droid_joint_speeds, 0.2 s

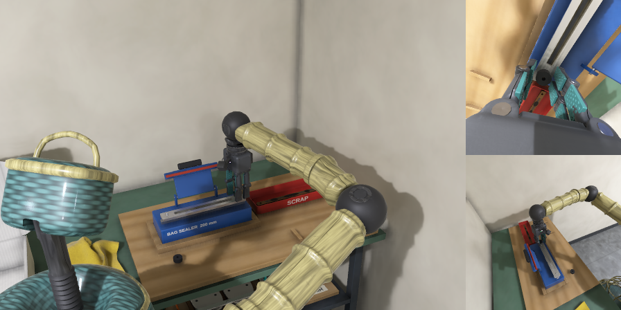R joints 111 34 84 93 107 94 -83, 776 -91 955, 0 1 -100, 63 78 1, 35. Torso joints 435. Camera -472 -502 1777, 84 28 -47, 30 -95 -3

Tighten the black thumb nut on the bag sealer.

[-0.11, 0.01, 0.16, 0.01, -0.09, 0.10, -1.88, 0.68, 0.000]
